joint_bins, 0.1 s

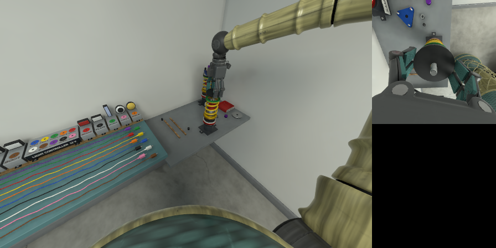R joints 148 36 29 101 132 69 118, 730 -292 1012, 1 -1 -100, -100 -8 -1, 85. Torso joints 487. Base. Camera 132 -17 1343, 73 -14 -67, -19 -98 0

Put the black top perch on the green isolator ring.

127 128 127 129 127 126 129 168 128 128 128 128
